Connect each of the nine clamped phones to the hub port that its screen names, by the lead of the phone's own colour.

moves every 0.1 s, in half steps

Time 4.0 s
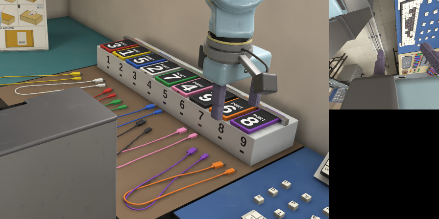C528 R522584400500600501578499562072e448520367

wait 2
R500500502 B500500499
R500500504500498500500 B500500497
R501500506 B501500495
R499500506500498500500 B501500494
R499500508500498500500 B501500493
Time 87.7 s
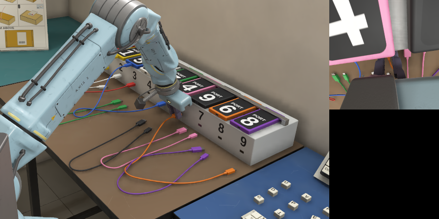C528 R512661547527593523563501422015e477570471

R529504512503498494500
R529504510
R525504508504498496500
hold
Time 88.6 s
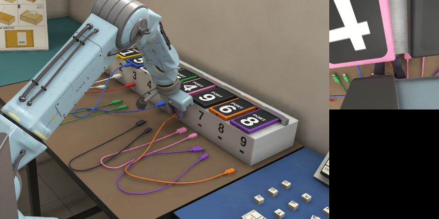C528 R513661548527593524563501423015e477570471

R500500498
hold
hold
R500500496498500500510
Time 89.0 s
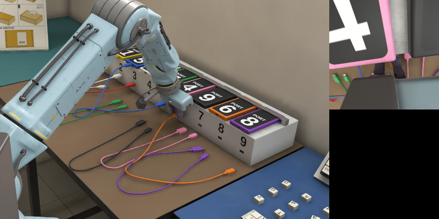C528 R513661548527593523563501422015e477570471

R500500496498500500509
hold
R500500498
R498494496
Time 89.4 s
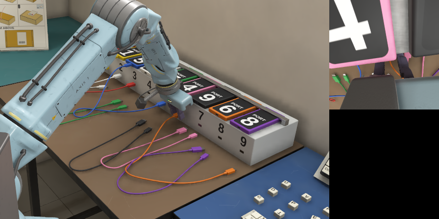C528 R512661548527593523563501422024e477570472

R494486495500500500500
R477478490500496500500
R452476484500490500500e482464479
R428480480500484500500e474458478
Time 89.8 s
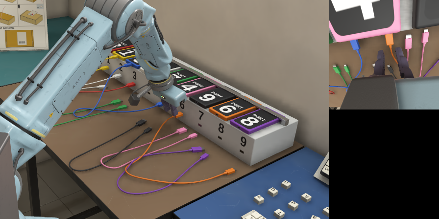C528 R505656545526593524567501426024e474565469

R412490478500478500500e466458481
R406498480500474500500e465462485
R414500481500474500500
R430500484500480500500
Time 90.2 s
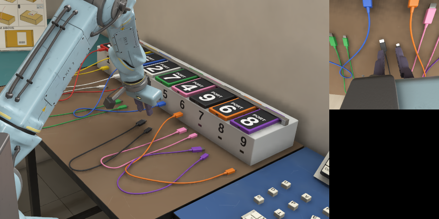C528 R486656541522593529579501439024e467557466

R455500490500488500500
R476500496500492500500
hold
hold
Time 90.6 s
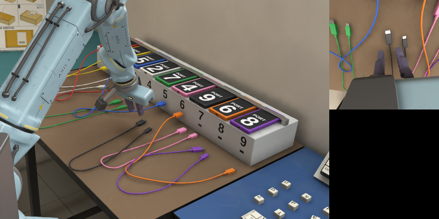C528 R481656540520593530582500443024e464554465

hold
hold
R504514504
R507528507
R509540511500502500500
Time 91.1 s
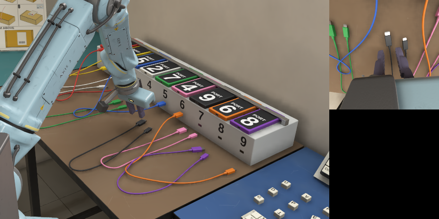C528 R482659541520593530582500443024e464556467

R511544513
R509538513
R507526507500500500476
R506512501
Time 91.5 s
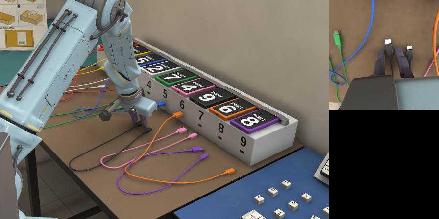C528 R484666543520593530582501442024e465562472

hold
R502500500
hold
hold
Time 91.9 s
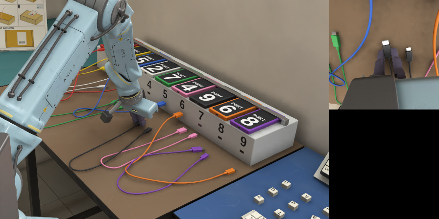C528 R485667543520593530582501442015e466562472

hold
hold
R502488498
R505474492500502500500
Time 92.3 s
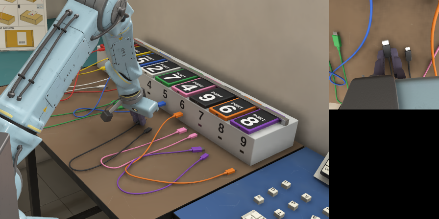C528 R485666543520593530582501442015e466561472

R526464476500504500500
R549462460500506500500
R570468446500508500500
R577478437500510500500e543486444
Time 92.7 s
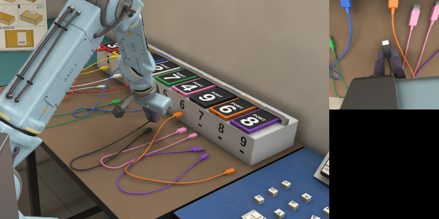C528 R497658533522593529578500438015e470556463

R581492437500510500500e546494448
R583502437500510500500e540500454
R583506437500510500500
R583506435500512500500
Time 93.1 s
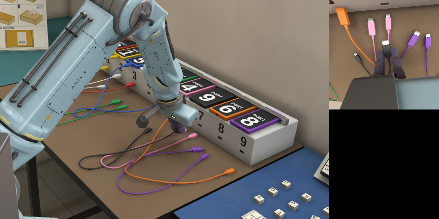C528 R515658519525593527573500432015e479556452

R583506435500512500500
R583506437500510500500
R585508434500510500500
R583506437500510500500
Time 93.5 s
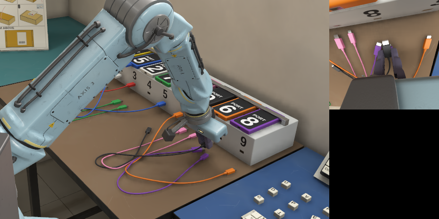C528 R531660506526593525568500427015e487558442

R579506441500510500500
R572508450500510500500
R552506477
R532504501
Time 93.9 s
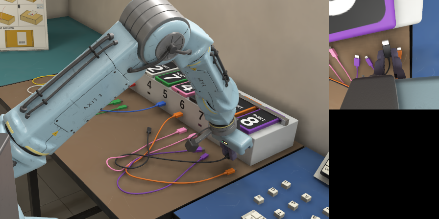C528 R547661496528593523564500423015e495562435

R515504507
hold
hold
hold
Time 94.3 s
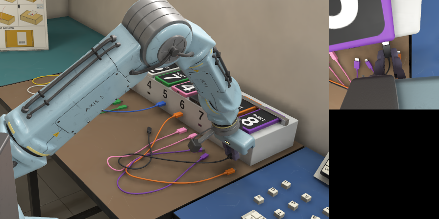C528 R548661497528593523563500423015e496563435

hold
hold
hold
R506498503
